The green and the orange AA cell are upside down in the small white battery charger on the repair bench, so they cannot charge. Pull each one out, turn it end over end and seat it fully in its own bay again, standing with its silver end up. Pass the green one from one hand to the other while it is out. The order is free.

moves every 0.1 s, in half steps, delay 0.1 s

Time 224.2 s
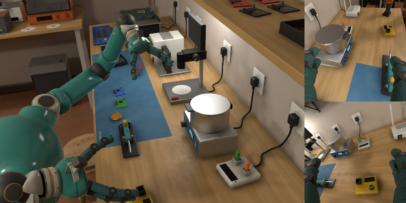C532 R470625380580529552538543418126t500425646i512574647m488574647e423670308 L490625507540554426409512459126t500575645i512426647m488426647e428654569

hold
R500496500 L500496500
R498486500e506488502 L498486500e500488498
R496474500e506478504 L498472500e498474496
R498462500e504468504 L498460500500500498500e496462496
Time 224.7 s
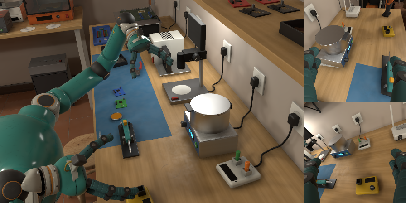C532 R470622380580529552538543418126t500425646i512574647m488574647e424668308 L490623507540554426409512459126t500575645i512426647m488426647e428653569

R498454498500500498500e502458502 L498454500e494454494
R500446500e502450502 L500446500e500448492
R500446500e502446502 L500446500e502448490
R500448500e502448502 L500448498e500450492
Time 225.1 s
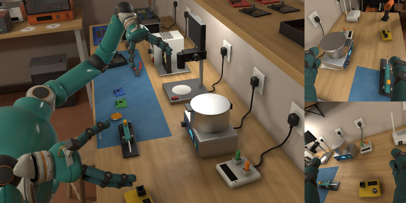C532 R470611380581528552538542418126t500425646i512574647m488574647e425659309 L490612507541554426409513460126t500575645i512426647m488426647e427643568

R500454500e500456500 L500454500e496452494
R500458500e498458500 L500458500e496456496
R500460500e498462500 L500460500e496460496
R500462500e498462500 L500460500e494460496
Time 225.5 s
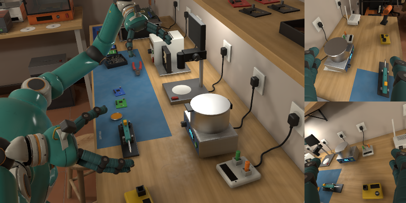C532 R470601380581528552538542418126t500425646i512574647m488574647e425649309 L490602507541554426409513460126t500575645i512426647m488426647e427633566

R500464500e498466500 L500462500e496462498
R500460500e500462500 L500460500e496460496
R500464500e500466500 L500464500e494464496
R500466500e498466500 L500466500e494466496
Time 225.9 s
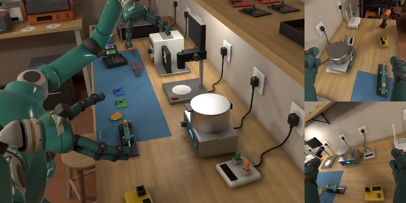C532 R470592380581528552538542418126t500425646i512574647m488574647e425638309 L490592507541554426409513460126t500575645i512426647m488426647e426622565

R500460500e498462500 L500460500e494460496
R500460500e498460500 L500460500e492456496
R500466500e498466500 L502468500e492460496
R502474500e496474502 L502476500e492468498
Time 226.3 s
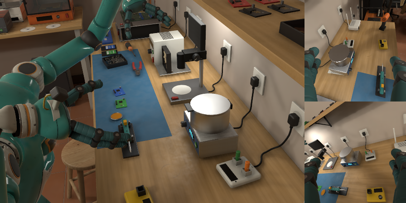C532 R470584380581528552538542418126t500425646i512574647m488574647e424630309 L490584507541554426409513460126t500575645i512426647m488426647e425613565

R504486500500500502500e498486502 L504488502e490478500
R504498500 L504500502500500502500
hold
R500500500
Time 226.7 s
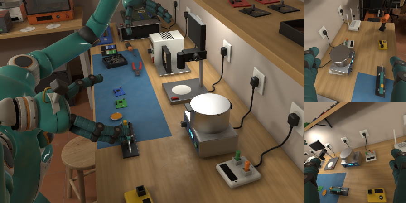C532 R470583380580529552538543418126t500425646i512574647m488574647e424629310 L491583507540554426409512460126t500575645i512426647m488426647e423610565

hold
hold
R518510504504500504500t500506500i500494500m500494500 L498508492502496502500t500494500i500506500m500506500
R540522508508500510500t500512500i500488500m500488500 L494518484504492504500t500488500i500512500m500512500
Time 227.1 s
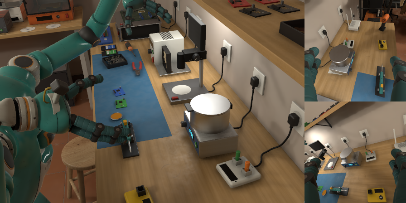C532 R471583380580529552538543418126t500425646i512573647m488573647e424629310 L490583507540554426409512459126t500575645i512426647m488426647e424610564

R562536512512498516500t500511500i500489500m500489500 L490528474506490508500t500488500i500512500m500512500
R576544514514498520500t500510499i500490499m500490499 L488536468508486512500t500490500i500511500m500511500
R582552518512498522500t500507500i500489500m500489500 L488540466508484512500t500493500i500511500m500511500
R582554522510498524500t500506500i500489500m500489500 L488540468508484512500t500495500i500511500m500511500
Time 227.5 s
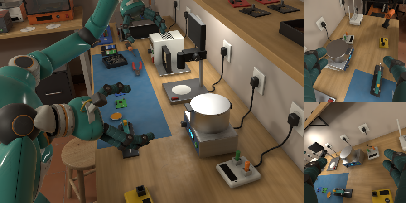C532 R487593384574536557531556423100t500440646i512557647m488557647e424632310 L488591501543562434414508450100t500560646i512443647m488443647e422612566

R580554526506498522500t500505500i500488500m500488500 L488542468508486512500t500495500i500511500m500511500
R578556528504496522500t500506500i500489500m500489500 L488540466510486512500t500494500i500511500m500511500
R574558532500496520500t500507500i500489500m500489500 L488540466510486512500t500493500i500511500m500511500
R572558532498496520500t500508500i500488500m500488500 L488540466508484512500t500492500i500511500m500511500
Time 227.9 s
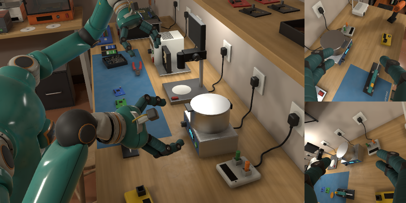C532 R502604390566545560524563426083t500446646i512546647m488546647e426628311 L486599494544569443419504442083t500554646i512454647m488454647e422611566

R568558534494496520500t500509500i500488500m500488500e544464522 L488540468508484512500t500491500i500512500m500512500
R566556534490494518500t500509500i500488500m500488500e564486536 L488538468508486510500t500491500i500512500m500512500
R568558538486494516500t500509500i500488500m500488500e574506546 L490538466508486512500t500491500i500512500m500512500
R568558542484494516500t500509500i500488500m500488500e584518560 L490538466508486512500t500491500i500513500m500513500
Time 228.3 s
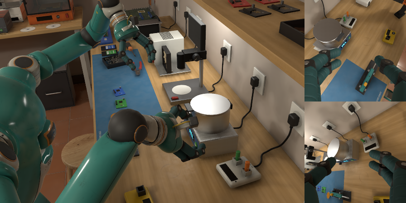C532 R517618397556558559517561423059t500456646i512532647m488532647e436621316 L483608487544576452426501433059t500544646i512468647m488468647e425611564

R566556546478492516500t500511500i500488500m500488500 L488540468510486512500t500489500i500512500m500512500
R568552548474492516500t500512500i500494500m500494500 L488542466510484512500t500488500i500506500m500506500
R566542548470492514500t500512500i500495500m500495500 L490540466508484512500t500487500i500505500m500505500
R562544546466492512500t500513500 L488542466508486512500t500487500
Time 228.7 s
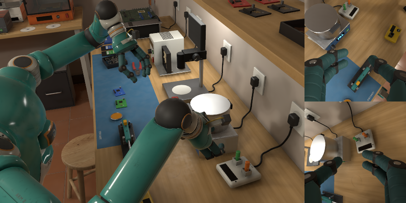C532 R532630407545574551515550415035t500469646i512520647m488520647e454624331 L481617480542583463434500425035t500531646i512479647m488479647e430610559

R556546544464494508500t500505499i500495499m500495499 L488540466508484512500t500495498i500506498m500506498
R552552538464494504500t500503500i500499500m500499500 L488540466508484512500t500497500i500501500m500501500
R550558530466496502500t500503500 L488540466508486512500t500497500
R546564528466496500500 L490540466510486512500
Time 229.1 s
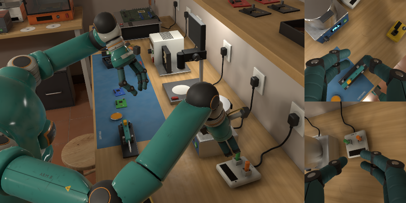C532 R544641415537587532518527405023t500477646i512517647m488517647e468621351 L478627473538589473443499418023t500523645i512483646m488483646e436609552

R540560524468496498500i500501500m500501500 L492536470508486510500i500499500m500499500
R534550520472496498500 L492530474506488508500
R526538514480498498500 L492524482506492506500
R518528510486498500500 L496518486504494506500
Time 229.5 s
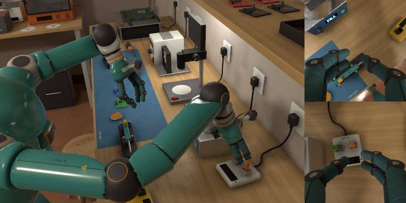C532 R552655420537592511521504402021t500480646i512518647m488518647e474621369 L476635466533593483452501412021t500520646i512482647m488482647e442610544

R510514506492500500500 L498508492
hold
hold
hold
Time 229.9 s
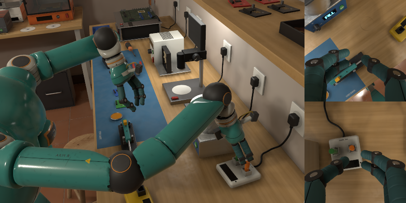C532 R554656421536593508521500402021t500480646i512518647m488518647e475621372 L476636465532593483453500412021t500520646i512482647m488482647e443610542

R510510506
R522522514
R526532520
R526536518
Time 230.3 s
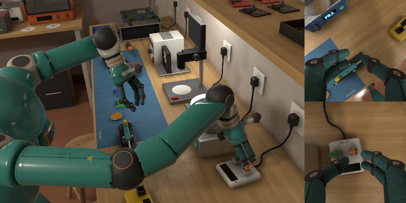C532 R557660423536593508521500402021t500480646i512518647m488518647e475621375 L476636465532593483453500412021t500520646i512482647m488482647e443610542

R516536512
R506534504
R500526500
R500518500
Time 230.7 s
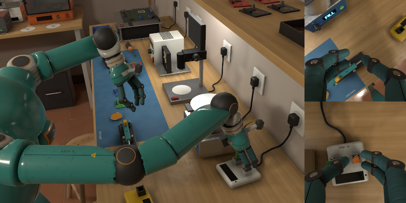C532 R559668424536593508521500402021t500480646i512518647m488518647e475624380 L476636465532593483453500412021t500520646i512482647m488482647e443610542

R500510500
hold
hold
hold
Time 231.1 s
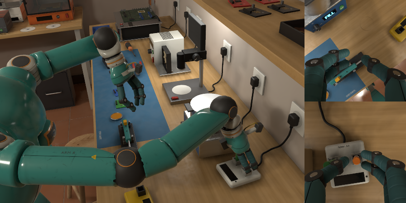C532 R559669424537593508521500402021t500480646i512518647m488518647e475625380 L476636465532593483453500412021t500520646i512482647m488482647e443610542

Rt500506500i500495500m500495500
hold
Rt500506500i500495500m500495500
Rt500505500i500494500m500494500
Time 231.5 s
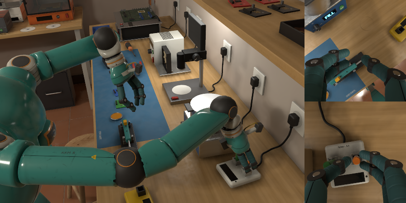C532 R559669424537593508521500402013t500485646i512515647m488515647e475625380 L476636465532593483453500412021t500520646i512482647m488482647e443610542

Rt500503499i500497499m500497499
Rt500506497i500495498m500495498
Rt500506497
Rm500496499
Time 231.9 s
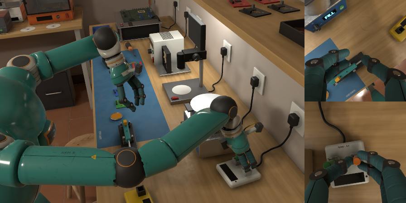C532 R559669424537593508521500402005t500489645i512511646m488511646e475625380 L476636465532593483453500412021t500520646i512482647m488482647e443610542

Rt500505499
hold
Ri500496499
hold
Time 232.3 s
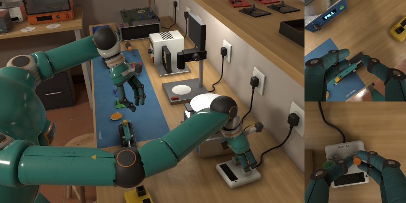C532 R559669424537593508521500402005t500489645i512511646m488511646e475625380 L476636465532593483453500412021t500520646i512482647m488482647e443610542

hold
R500494502
R500488502
R500480500
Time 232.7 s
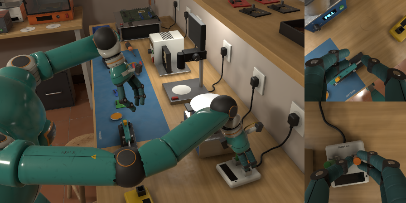C532 R559668425537593508521500402005t500489645i512511646m488511646e475624380 L476636465532593483453500412021t500520646i512482647m488482647e443610542

R500474498
R500464500
R498456500
R490448504500498500500
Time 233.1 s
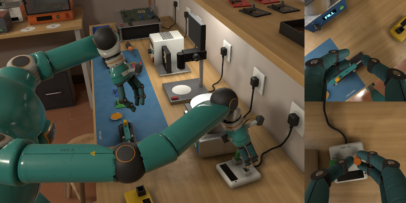C532 R559660425537593508521500402004t500489645i512511646m488510646e476620380 L476636465532593483453500412021t500520646i512482647m488482647e443610542

R478444506500496502500
R466428510500496504500
R456416514500496506500
R444418516500494506500
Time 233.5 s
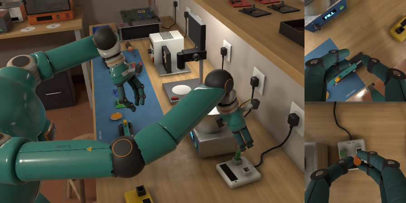C532 R554647426535593509523501403004t500489645i512511646m488510646e476616379 L476636465532593483453500412021t500520646i512482647m488482647e443610542

R428434518498492508500
R414460520498490510500
R404482522498488510500
R398496520496488508500e494498466
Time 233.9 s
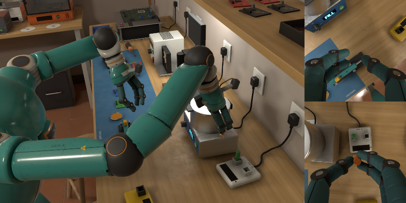C532 R537635431529595510530501405004t500490645i512511646m488510646e475610374 L476636465532593483453500412021t500520646i512482647m488482647e443610542

R396504518494490508500e490482462
R400520514494490506500e490490462
R408540510494490506500e492500468
R430566508496492504500e492506470
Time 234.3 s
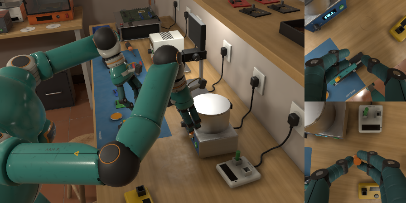C532 R513639434525596508538498408004t500490645i512511646m488510646e472609364 L476636465532593483453500412021t500520646i512482647m488482647e443610542

R448588506496494504500
R460600502t500503499m500498499
R466598502498496502500i500497499
R470588502
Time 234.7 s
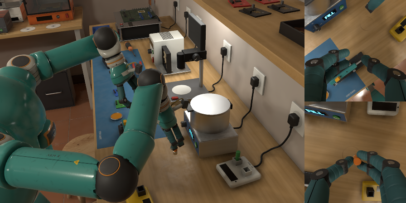C532 R503659435524597506541496409004t500489645i512511646m488510646e471616360 L476636465532593483453500412021t500520646i512482647m488482647e443610543

R474574502498498500500t500503499
R480556502
R486538502500498500500
R494526500
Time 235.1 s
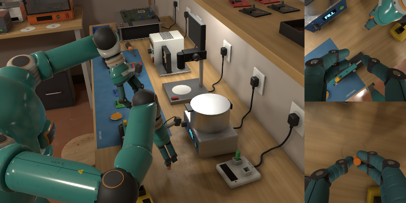C532 R499671435524597506542495409004t500489646i512511646m488510646e471622359 L476636465532593483453500412021t500520646i512482647m488482647e443610542

R498518498
R500512500
R500508500
R500504500
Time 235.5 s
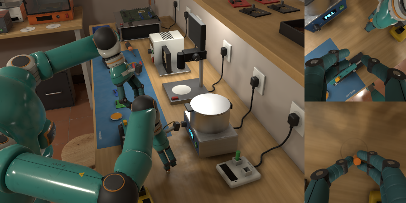C532 R499675435524597506543495410004t500489646i512511646m488510646e471624358 L476636465532593483453500412021t500520646i512482647m488482647e443610542

hold
hold
Rt500502499i500499499m500499500
Rt500499500i500500501m500500501
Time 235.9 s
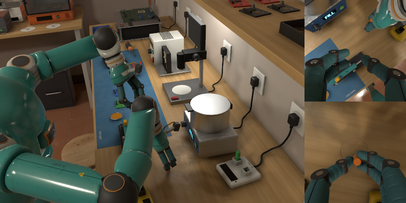C532 R499675435524597506543495410004t500489646i512511646m488510646e471624358 L476636465532593483453500412021t500520646i512482647m488482647e443610542

Rt500498500i500502500m500502500
Rt500497500i500503500m500503500
Rt500496500i500504500m500504500
Rt500493500i500507500m500508500
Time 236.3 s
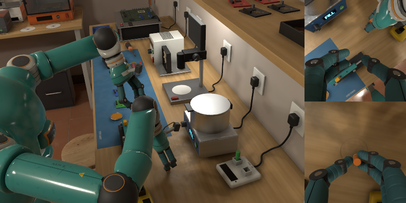C532 R499675435524597506543495410010t500486646i512514647m488513646e471624358 L476636465532593483453500412021t500520646i512482647m488482647e443610542

Ri500505500m500506500
Rm500504500
hold
hold
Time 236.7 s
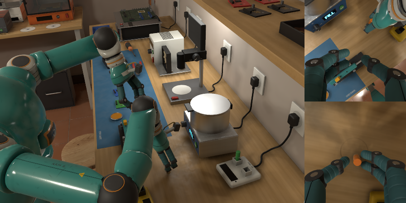C532 R499675435524597506543495410021t500481646i512518647m488518646e471624358 L476636465532593483453500412021t500520646i512482647m488482647e443610542

hold
hold
R500488500
R500472500
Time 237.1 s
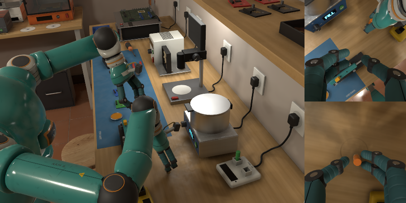C532 R499674435524597506543495410021t500480646i512519647m488518646e471624358 L476636465532593483453500412021t500520646i512482647m488482647e443610542

R500458500
R500450500 L500500498
R496446494502500502500 L506500490
R492444486506500502500 L514500478
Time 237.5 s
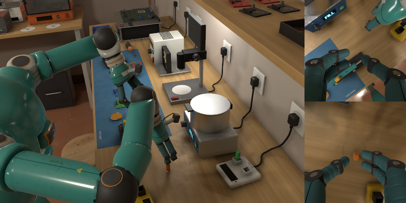C532 R498665435524597506542495410021t500480646i512519647m488518646e471620359 L476636465532593483453500412021t500520646i512482647m488482647e443610542

R488430476510500500500 L522500464
R484416472512500500500 L526500454
R482410472512500502500 L528504452
R482414472514500502500 L528512456
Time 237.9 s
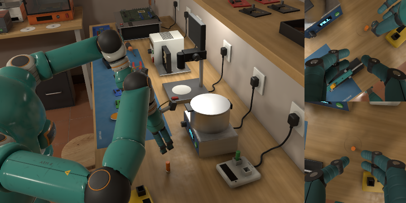C532 R495649430523596514543502410021t500480646i512519647m488518646e468613352 L481636457531594484453500412021t500520646i512482647m488482647e446609535

R480418464520500502500 L526524460
R476424456526500504500 L522536464
R472440452530498504500 L518544468
R472452454532498504500e430486416 L516548472
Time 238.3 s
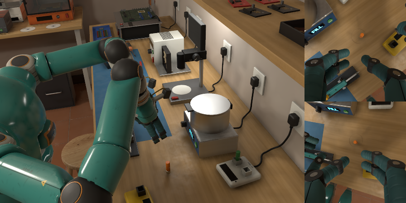C532 R490630421521592532543521412021t500480646i512519647m488518646e458607336 L487643448531594484453500412021t500520646i512482647m488482647e450612526

R476464460530500504500 L516548474
R480470468524500504500 L514548476
R486478474518500504500 L514550476
R490484482514500502500 L514548476
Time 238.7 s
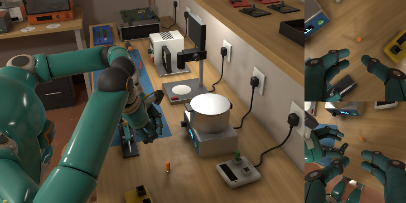C532 R485623414519585549542538418021t500480646i512519647m488518646e444604323 L490654442531594484453500412021t500520646i512482647m488482647e452618521

R496492490 L514542480
L512536484
L508526486
L506520490
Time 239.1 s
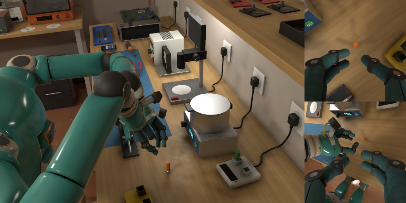C532 R484622413519583552542541419021t500480646i512519647m488518646e442603321 L493662438531594484453500412021t500520646i512482647m488482647e453622518

hold
hold
hold
L512510494
